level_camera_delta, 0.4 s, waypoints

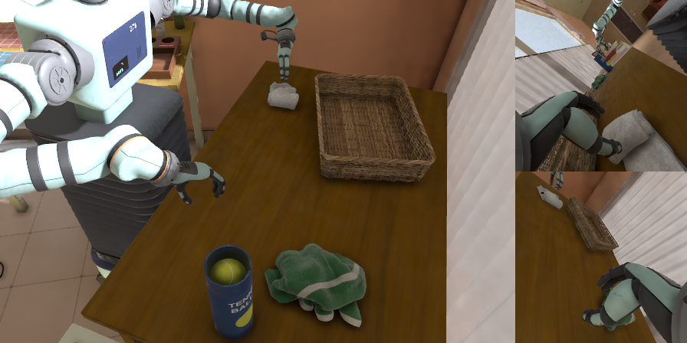R -114 563 500, 8 100 4, 92 -9 38, 44, tips 13 11 104, 18 68 105, 4 68 106. L 88 644 1122, 2 93 -36, -1 36 93, 52, tips 13 -7 105, 18 -72 105, 4 -71 106. Base. Camera 1514, 0 70 71, 100 0 0

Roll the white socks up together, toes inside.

R500500500500500500501t500500500 L493514440546517497500t500501499i499500500m500500500 B500500500
